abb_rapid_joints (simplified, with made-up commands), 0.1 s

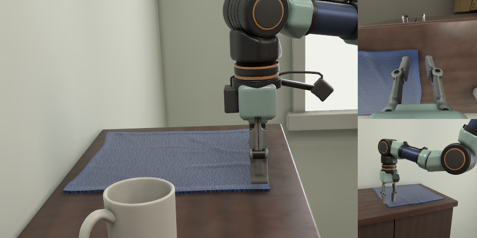R joints -26 16 84 0 -100 28, 395 193 38, 0 -1 -100, 3 100 -1, 32. Torso joints 562. Base. Camera 432 958 325, 10 -96 -26, -99 -9 -6
MoveAbsJ [-26.2,16.4,83.6,-0.3,-100.1,27.9], v10, fine, tool0;
g_MoveTo 32.3;
Set_torso [562.1];
Set_base [0.0,0.0,0.0];

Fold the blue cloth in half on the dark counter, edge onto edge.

MoveAbsJ [-26.0,16.0,84.0,-0.2,-100.2,27.7], v20, fine, tool0;
Set_base [0.0,-0.2,0.0];
